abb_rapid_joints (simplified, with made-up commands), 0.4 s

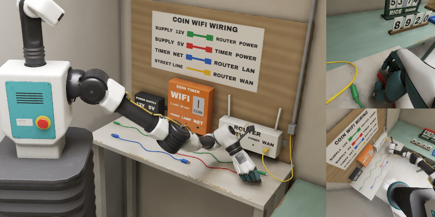R joints -1 54 50 15 -81 160, 154 -808 15, 10 -52 -85, -98 -17 0, 18, tips 17 24 106, 17 70 108, 7 43 74, -9 40 66, -21 39 59. Torso joints 429. Base. Camera -1283 -401 969, 91 -1 -41, 0 -100 2
MoveAbsJ [-1.1,54.1,49.8,14.7,-81.2,160.3], v10, fine, tool0;
g_MoveTo 18.1;
Set_thumb [17.0,23.6,106.4];
Set_index [16.9,70.0,107.7];
Set_middle [6.5,43.2,73.9];
Set_ring [-9.5,40.3,65.9];
Set_little [-20.9,38.9,59.5];
Set_torso [428.9];
Set_base [0.0,0.0,0.0];

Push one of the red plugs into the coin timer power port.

MoveAbsJ [-1.3,54.1,50.3,14.7,-81.6,160.5], v10, fine, tool0;
g_MoveTo 18.8;
Set_thumb [17.0,23.1,106.5];
Set_index [17.1,70.0,107.7];
Set_middle [6.5,43.4,73.8];
Set_ring [-9.5,40.4,65.3];
Set_little [-20.7,38.8,59.5];
Set_base [0.0,-0.2,0.0];
